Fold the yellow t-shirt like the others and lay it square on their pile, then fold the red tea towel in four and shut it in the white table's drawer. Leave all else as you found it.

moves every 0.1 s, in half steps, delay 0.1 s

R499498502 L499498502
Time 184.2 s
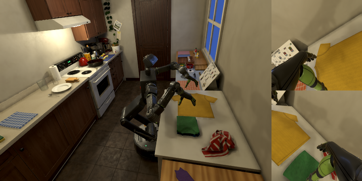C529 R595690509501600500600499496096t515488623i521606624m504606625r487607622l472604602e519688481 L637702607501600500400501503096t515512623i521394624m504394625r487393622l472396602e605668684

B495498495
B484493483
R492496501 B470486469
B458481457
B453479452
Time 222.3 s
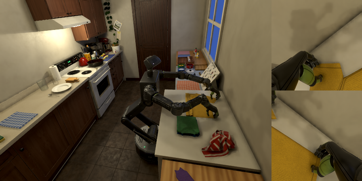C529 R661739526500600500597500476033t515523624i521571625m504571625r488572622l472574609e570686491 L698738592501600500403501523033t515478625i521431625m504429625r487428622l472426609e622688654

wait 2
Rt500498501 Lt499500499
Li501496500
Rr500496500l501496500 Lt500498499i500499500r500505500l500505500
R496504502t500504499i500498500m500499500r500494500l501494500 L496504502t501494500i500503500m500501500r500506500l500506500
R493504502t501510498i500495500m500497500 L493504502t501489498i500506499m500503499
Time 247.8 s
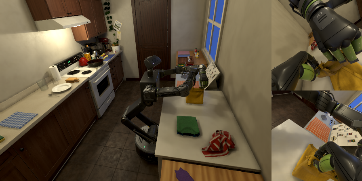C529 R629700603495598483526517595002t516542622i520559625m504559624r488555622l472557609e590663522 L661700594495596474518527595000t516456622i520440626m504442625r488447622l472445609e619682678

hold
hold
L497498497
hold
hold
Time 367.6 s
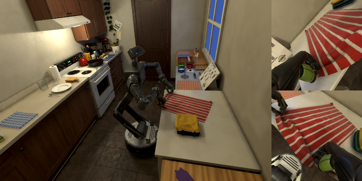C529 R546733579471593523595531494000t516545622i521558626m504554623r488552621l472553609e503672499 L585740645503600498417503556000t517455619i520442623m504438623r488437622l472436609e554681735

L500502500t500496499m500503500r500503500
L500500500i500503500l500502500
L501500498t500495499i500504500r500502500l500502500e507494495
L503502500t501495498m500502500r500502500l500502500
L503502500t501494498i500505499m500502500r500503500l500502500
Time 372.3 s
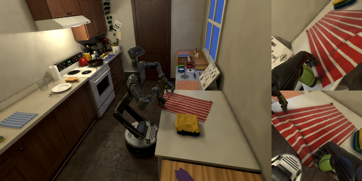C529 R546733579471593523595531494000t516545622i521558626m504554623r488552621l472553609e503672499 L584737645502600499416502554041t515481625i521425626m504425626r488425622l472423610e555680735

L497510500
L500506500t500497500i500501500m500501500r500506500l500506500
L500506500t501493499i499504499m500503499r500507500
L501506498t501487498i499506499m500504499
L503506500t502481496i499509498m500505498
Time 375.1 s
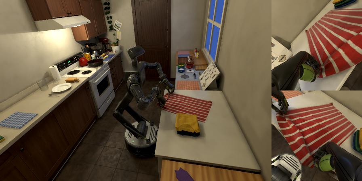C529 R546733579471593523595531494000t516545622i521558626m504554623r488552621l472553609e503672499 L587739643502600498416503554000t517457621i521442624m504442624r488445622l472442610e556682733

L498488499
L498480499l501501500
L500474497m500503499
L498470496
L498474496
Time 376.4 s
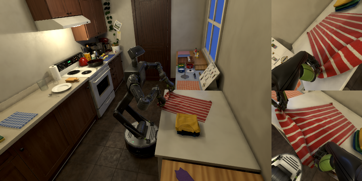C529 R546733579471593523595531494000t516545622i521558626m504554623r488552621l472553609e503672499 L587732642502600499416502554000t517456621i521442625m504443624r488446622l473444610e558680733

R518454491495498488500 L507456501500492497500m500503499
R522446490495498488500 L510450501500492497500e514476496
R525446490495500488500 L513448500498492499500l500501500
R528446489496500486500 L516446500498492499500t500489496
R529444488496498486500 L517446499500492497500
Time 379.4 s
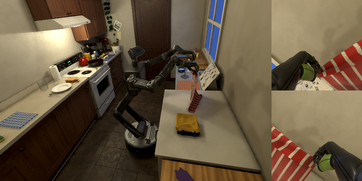C529 R625632555550587501586450495000t516545622i521558626m504554623r488552621l472553609e525639510 L645632630549586488416550521000t516456622i521442625m504444625r488448622l473446610e579643705

R551450486497502482500e525488524 L546452489496500483500
R550456488497502482500e525494524 L546458489496500483500
R549462486497502482500e523496522 L545462491496500483500
R546464486497500482500e523496522 L545464491496500483500
R544464488497502482500e522496524 L542466491496500483500
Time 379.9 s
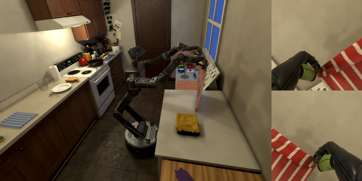C529 R640620551563578499578437495000t516545622i521559626m504554624r488552621l472553609e532636517 L659620627561578485424562519000t516456622i521442625m504444625r488448622l473446610e580639697

R543466487497502482500e523496525 L541468493496498483500
R542470488497502482500e523498525 L541472493496498483500
R542474488499502483500 L541476493496500483500
R540478487499502483500 L541478493496500483500
R537482487497502485500 L541482493496500483500
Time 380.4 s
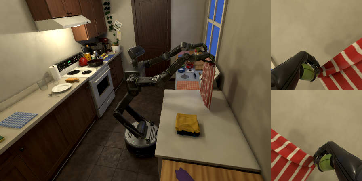C529 R653612548574567497567426496000t516545622i521559626m504554624r488552621l472553609e537635523 L671612624571568483434573516000t516456622i521442625m504444625r488448622l473446610e581638690

R529486491498502487500 L532488493497500485500
R514492496499502492500 L514494499498500490500
hold
L496498505
hold
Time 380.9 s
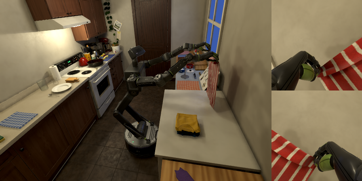C529 R659610547579562495562421496000t516545622i521559626m504554624r488552621l472553609e541635527 L677610622577561482441579515000t516456622i521442625m504444625r488448622l473446610e582638685

hold
hold
hold
hold
hold
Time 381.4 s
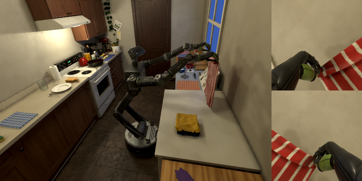C529 R659610547579562495561421496000t516545622i521559626m504554624r488552621l472553609e541635527 L677610622577561482441579515000t516456622i521442625m504444625r488448622l473446610e582638685

hold
hold
hold
hold
hold
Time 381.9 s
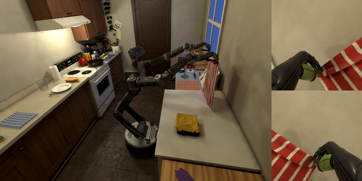C529 R659610547579562495561421496000t516545622i521559626m504554624r488552621l472553609e541635527 L677610622577561482441579515000t516456622i521442625m504444625r488448622l473446610e582638685

hold
hold
hold
hold
hold
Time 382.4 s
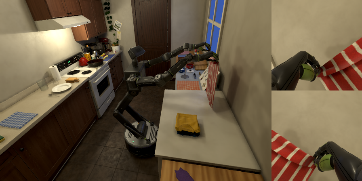C529 R659610547579562495561421496000t516545622i521559626m504554624r488552621l472553609e541635527 L677610622577561482441579515000t516456622i521442625m504444625r488448622l473446610e582638685

hold
hold
hold
hold
hold
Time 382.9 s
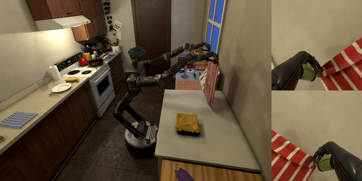C529 R659610547579562495561421496000t516545622i521559626m504554624r488552621l472553609e541635527 L677610622577561482441579515000t516456622i521442625m504444625r488448622l473446610e582638685

hold
hold
hold
hold
hold
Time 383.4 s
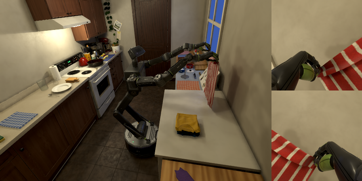C529 R659610547579562495561421496000t516545622i521559626m504554624r488552621l472553609e541635527 L677610622577561482441579515000t516456622i521442625m504444625r488448622l473446610e582638685

hold
hold
hold
hold
hold
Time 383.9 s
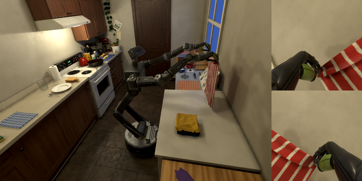C529 R659610547579562495561421496000t516545622i521559626m504554624r488552621l472553609e541635527 L677610622577561482441579515000t516456622i521442625m504444625r488448622l473446610e582638685

hold
hold
hold
hold
R487504502500500503500 L488506505500500503500
R478512505500500506500 L478514507500500506500e500502516
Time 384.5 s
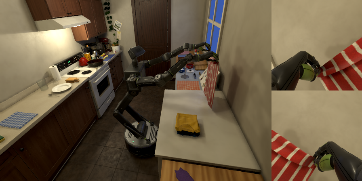C529 R659610547579562495561421496000t516545622i521559626m504554624r488552621l472553609e541635527 L677610622577561482441579515000t516456622i521442625m504444625r488448622l473446610e582638685

R472518505500500506500 L474518509502500507500e499504520
R469520508499500507500 L471518509502500507500e500506518
R467522508501500508500 L468522510501500508500
R467524508502500510500 L465526510502500510500
R464528509501500511500 L463528513504500511500
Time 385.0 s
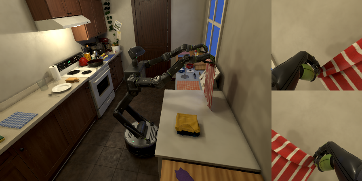C529 R652615548575566495566425496000t516545622i521559626m504554624r488552621l472553609e537638522 L671615624573566482436575516000t516456622i521442625m504444625r488448622l473446610e581640692

R458530512500500513500 L460530513504500511500
R454532511501500514500e480504477 L456532512502500513500
R451534511501500514500e480504477 L451534514503500515500
R449536514501498514500e475502476 L449536514503500515500
R447538516501498517500e480508480 L447540513505500515500
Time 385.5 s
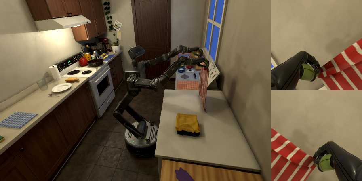C529 R642624551568574495573432495000t516545622i521559626m504554624r488552621l472553609e532640516 L660624627566574484429568518000t516456622i521442625m504444625r488448622l473446610e580643699

R446538514501500517500e483510483 L447540513504500517500
R447538513501500517500e479504482 L447538513504500517500
R449540514500500518500 L447538516504500517500
R447538516500500518500 L446538514506500518500
R447538516502500520500 L446538514504500520500
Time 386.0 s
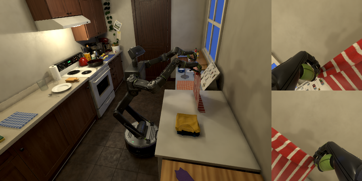C529 R628635554556583496582444495000t516545622i521559626m504554624r488552621l472553609e526641510 L646635630555582487420557520000t516456622i521442625m504444625r488448622l473446610e579646706

R446538514502500520500 L446538514504500520500
R446538514502500520500 L446538514504500520500e493500518
R446538514502498520500 L446538514506500518500
R446538514502498520500 L446536514506500518500
R446538514502500520500 L446538514506500521500
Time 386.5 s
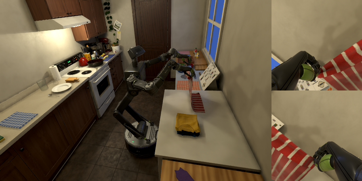C529 R613646558541591497591459494000t516545622i521559626m504554624r488552621l472553609e521642507 L631647634540591490412542521000t516456622i521442625m504444625r488448622l473446610e577648711

R447538516502500520500 L449538514504500520500
R449536514502500520500 L449538514504500520500
R447536516502500520500 L447536513504500520500
R447536516502500520500e490500494 L446536514506500518500
R446536514502500520500e488500492 L446536514506500518500
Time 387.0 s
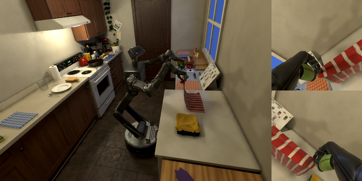C529 R598658561524597499597476494000t516545622i521558626m504554624r488552621l472553609e518644505 L617658637524597494406524523000t516456622i521442625m504444625r488448622l473446610e575650715

R445536516502500520500e491502495 L444536513504500520500
R447536516502498520500 L447536513504500520500e494506513
R451536514500500518500 L450538512506500518500
R456538512501500517500 L456536512504500517500
R461540512501500514500 L461538512503500515500
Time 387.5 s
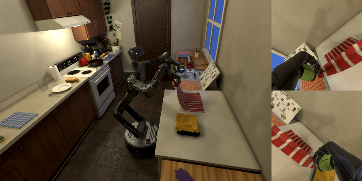C529 R584668565507600500600493493000t516545622i521558626m504554624r488552621l472553609e516645503 L602669641507600499403507523000t516456622i521442625m504444625r488448622l473446610e574652718

R467540508501500514500 L467540508502500513500
R472540508500500513500 L471540507504500511500
R475542508501500511500 L474542506504500511500
R476544506501500508500 L479542506502500510500
R480544504501500508500 L482544506501500508500
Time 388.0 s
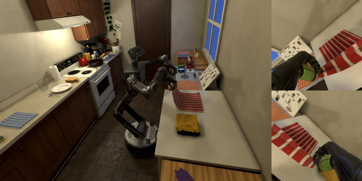C529 R575680567495600500600505493000t516545622i521558626m504554623r488552621l472553609e515649502 L593680643495600501403495523000t516456622i521442625m504444625r488448622l473446610e572657720

R486542504501500508500 L483542504502502507500
R492524503 L490526502
R496508502
hold
hold
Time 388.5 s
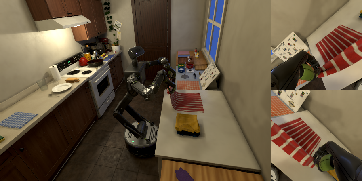C529 R572689568490599501599510493000t516545622i521558626m504554623r488552621l472553609e514652502 L590689644490599503403490524000t516456622i521442625m504444625r488448622l473446610e571661722

hold
hold
hold
hold
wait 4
R505504497500500497500 L506504500498500499500
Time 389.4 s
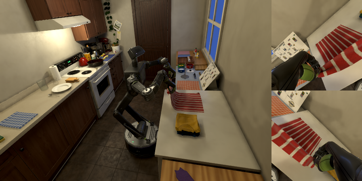C529 R572689568490599501599510493000t516545622i521558626m504554623r488552621l472553609e514652502 L590689643490599503403490524000t516456622i521442625m504444625r488448622l473446610e571661722

R514510493498500496500 L515510497498500496500
R521512491500500494500 L521512497500500494500
R525510492500500494500e500500500 L524510497500500494500
R526508491498500493500 L526508494498498493500
R526506491499500492500 L529508493498500493500
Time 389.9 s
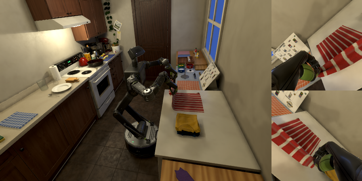C529 R577692566494600500600506494000t516545622i521558626m504554623r488552621l472553609e514653502 L596692642494600502403494524000t516456622i521442625m504444625r488448622l473446610e571663722

R532506490499500492500 L532506493498500493500e500500500
R536504489499500492500 L536504491497500492500
R542502488499500489500 L542504491498500490500
R544504488499500489500 L545506491498500490500
R546502486499500489500 L547502491496500489500
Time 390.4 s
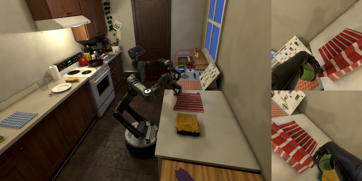C529 R588693563502600500600498494000t516545622i521558626m504554623r488552621l472553609e515655502 L606694640501600500403501524000t516456622i521442625m504444625r488448622l473446610e572664720

R546504486499500492500 L547504491496500489500
R547508488499500492500 L546508489498498490500
R549510486499502489500 L547510491499498492500
R547514485499502489500 L549514489498500490500
R547516485499500492500 L549516489498500490500
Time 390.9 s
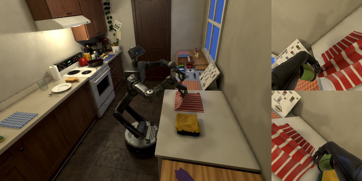C529 R602696560510599499599490494000t516545622i521559626m504554623r488552621l472553609e519658504 L620696636510600498403510523000t516456622i521442625m504444625r488448622l473446610e573667717

R547518485499500492500 L547520491497500492500
R546522486499500492500 L547522491498500493500
R544526488498500493500 L545526491498500493500e507508482
R543528487498500493500 L542528491498500493500
R540532487501502493500 L541532493498500493500
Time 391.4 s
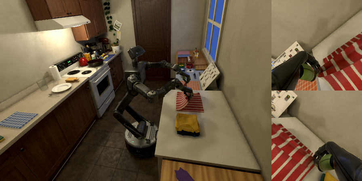C529 R615702557517599499598483494000t516545622i521559626m504554623r488552621l472553609e523662507 L634703633516599496404516524000t516456622i521442625m504444625r488448622l473446610e575670713

R539534488501502493500 L541534493498498493500
R536538489e517514514 L536538494
R533538489498500496500 L534538494498500496500
R531538492 L531540495
R528540492 L529540496
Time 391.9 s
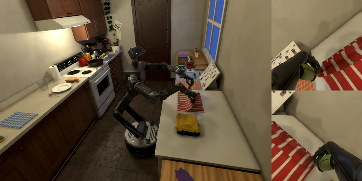C529 R626713554520598499598479494000t516545622i521559626m504554623r488552621l472553609e527667511 L644713630520598495405520523000t516456622i521442625m504444625r488448622l473446610e576675708

R526540491 L527540496
R523540491 L524542497
R521538491 L523540498
R516536493 L517536499
R512534495 L513534500e503510481
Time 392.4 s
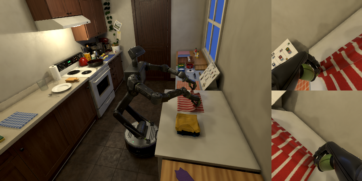C529 R633724553521598499598479494000t516545622i521559626m504554623r488552621l472553609e531672515 L651724629520598495405521524000t516456622i521442625m504444625r488448622l473446610e576680703

R510532495 L513532500e503504484
R508530494500502503500 L510528501502498501500e501508483
R507526495 L509526502500498503500e501510483
R505524497500500503500 L506526502502500504500
R503522497500500503500 L503522503502500504500
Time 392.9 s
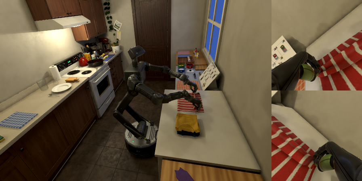C529 R636733552519598499598481494000t516545622i521559626m504554623r488552621l472553609e533676519 L654733628519598495405519523000t516456622i521442625m504444625r488448622l473446610e576682699

R500512497 L500512503
L499504504
hold
hold
R498498499500500503500
R500498497t500506498i499491497m501500500r499502500l500502500 L500498503500500503500t500493498i499508498m500502499r500498500l500498500
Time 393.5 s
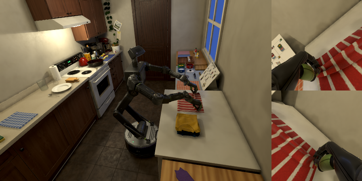C529 R637735552518598499598482494000t516545622i521559626m504554623r488552621l472553609e534677520 L655735628517598496404518524000t516456622i521442625m504444625r488448622l473446610e576683697

R500496497500502503500t499496501i500497499m500504501r499506500l500506500 Lt499503501i500502499m500498500r500494500l500495500
R498496499500502503500t499487503i500503500m500509502r500511500l500509500 L502496504500500503500t499513502i500495500m500493500r500489500l500492500
R498496499500500503500t499485503i500505500m500510502r500509500l500508500 L502498504502498504500t499515502i500494500m500492500r500492500
R500496500500500503500t499487502i500506500m500506501r500506500l500507500 L500496500t499514502i500493501m500494501r500494500l500494500
R502496501499500504500t499491500i500507500m500506500r500507500l500508500 L498496499500500503500t500509501i500494501m500494501r500494500l500493500
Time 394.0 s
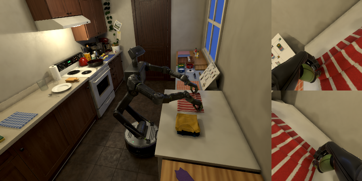C529 R637735551515599499599485494011t515535624i521560626m504561625r487561621l472561609e535677521 L655736628515599497404515523012t515466624i521439625m504438625r488439622l473439610e577683696

R500494503500500506500t500496500i500504500m500503500r500504500l500506500 L500494500502500504500t500505500i500495500m500495500r500493500l500492500
R500492503502500504500t500494500i500507500m500507500r500507500l500508500 L500492500500500506500t500506500i500494500m500494500r500493500l500492500
R500490500502500504500t500496500i500504500m500504500l500505500 L500492500500500506500t500504500
R500488500t500493500i500507500m500507500r500507500l500507500 L501490498t500506500i500494500m500494500r500494500l500493500
R502488501499500504500t500496500i500503500m500504500r500504500l500503500 L501488498502500504500
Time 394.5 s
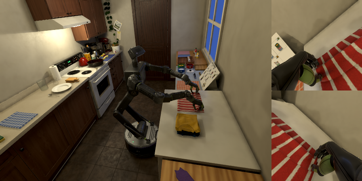C529 R637735551511599500599489493030t515524625i521569626m504569625r487570621l472572609e537675522 L656735628510599498403511523031t515476624i521430626m504430625r488430622l473428610e578681695

R504486501499500504500t500495500i500505500m500505500r500505500l500504500 L504486498t500504500i500496500m500496500r500495500l500495500
R508482499502500504500t500496500i500504500m500504500r500504500l500504500e515484513 L510482498500500503500t500504500i500496500m500497500r500496500l500497500
R514478496 L513478498500500503500
R517474496500500503500t500497500i500503500m500503500r500503500l500503500 L517474496500500503500t500503500i500497500m500497500r500498500l500498500
R520474496 L521474494500500503500
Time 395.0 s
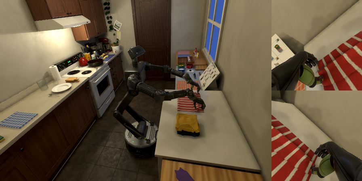C529 R640731551507600500600493493043t515518625i521576626m504576626r487576621l472578609e540672525 L658731627507600498403507523043t515482624i521424626m504424625r488423622l473422610e579679691

R522472495499500502500 L522472495500500503500r500499500
R513480498 L513480498
R503490500500500500500
R497496500 L497496500
hold
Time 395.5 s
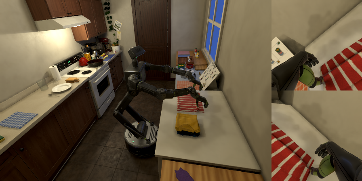C529 R644726550505600500600495493046t515516625i521578626m504578626r487578621l472580609e543670528 L663726626505600499403505523046t515484624i521423626m504422625r487422622l473420610e581676687

hold
hold
R480500514503506500500t501504500i500498500m500499500r500497500l500497500 L474498496497500500500t500497500i500502500m500501500r500503500l500502499
R461500527507512501500t501509499i500496499m500498499r500494500l500495500 L451500495495500503500t501492499i500505499m500502499r500506500l500505499
R456502530507512501500t500505500i500494500m500495500r500495500 L446502496495500503500t500495500i500506500m500505500r500505500l500503500
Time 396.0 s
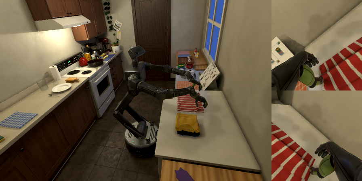C529 R642727552505600501599495490044t515518625i521577626m504577626r487577621l472578609e542670527 L659726625505600497403505523045t515483624i521423626m504423625r488423622l473422609e580676688

R460504529506512502500t500504500i500495500m500495500r500495500l501495500 L451504495495500503500t500496500i500505500m500505500r500505500l500505500
R466510524504510501500t500502500i500496500m500496500r500496500l501496500 L459508496495502503500t500497500i500504500r500504500l500504500
R472510521504508501500t500503500i500495500m500495500r500495500l500495500 L464512499t500497500i500505500m500505500r500505500l500505500
R476512513t500504500i500495500m500495500r500495500l500495500 L470512498499500502500t500497500i500505500m500505500r500505500l500505500e495502515
R478514510502502501500i500496500m500495500e495502496 L475514502499500502500t500497500m500505500e497504510
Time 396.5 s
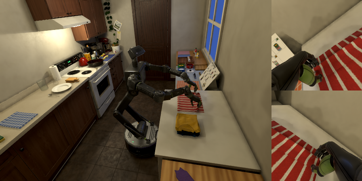C529 R632729558505600506598496481030t515524624i521569625m504571625r487569621l472571609e538672522 L648729624503600493403504524030t515476624i521431625m504429625r488431622l472429609e578680696

R481524507i500499500m500499500 L480522502t500499500i500501500m500501500e495512506
R486530504t500508498i500496499m500498499 L485532503t500495499i500503499m500501500
R490532502500500500500t500503500i500498500m500499500 L492532503t500498500i500501500m500502500
R497522500t500507498i500495499m500497499 L497522503t500495499i500503499
R499518502t500497501i500502501m500501501 L497516500t501490498i500505499m500503499
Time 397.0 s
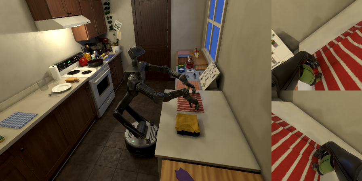C529 R629736559505600506598497480019t515531624i521564625m504567625r487566621l472568609e536675521 L644736625502600493403504524022t515472624i521435625m504433625r488434622l472432609e577683698

R499512502m500500501 L497510500t500499500i500501500m500501500r500505500l500506500
L497504500t499503501i500497501m500499500r500499500l500500501
Ri500501500m500499500 Lm500499501r500499500l500499500
R497498500
Lt500502501
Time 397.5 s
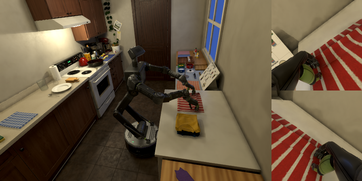C529 R629738559505600506598496480023t515528624i521566626m504566626r487566621l472568609e536676522 L644738625502600493403504524021t515470624i521435625m504435625r488434622l472432610e576684698

Lt500502501
L499502502
R497502500 L499504502t500502500m499499501
R499504502t500497500i500502500m500502500r500502500l500503500 L499506502t500505500i500497500m499495501r500497500l500497500
R502504501m500503500 L500508500t500506500
R503502500t500495500i500504500m500506500r500505500l500505500 L503508500t500509500i500495500m500491501r500495500l500495500
R504502498t500495500m500507500 L503506500t500509500m500491501r500497500
